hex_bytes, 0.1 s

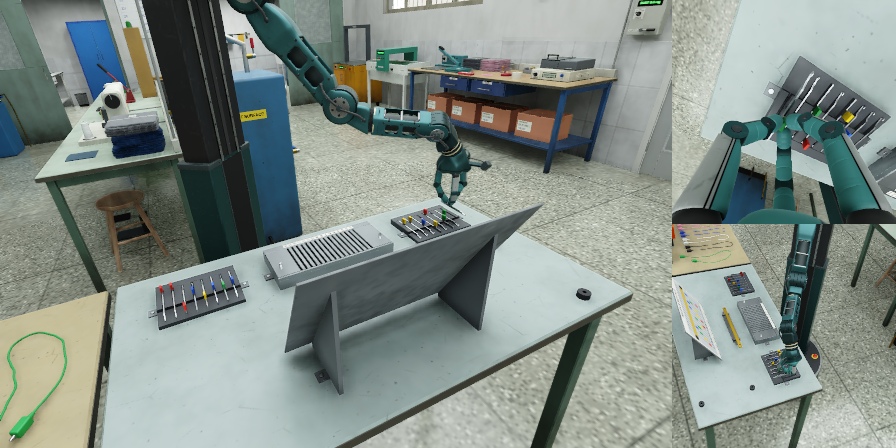R 321 485 1013, 0 100 -1, -90 0 -43, 5, tips 0 -10 152, 10 6 153, -10 6 152. Base. Camera 1375, -3 48 88, 100 6 0

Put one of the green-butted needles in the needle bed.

7FE8AB7C0800800800FFF800800800800800800800800800800800800
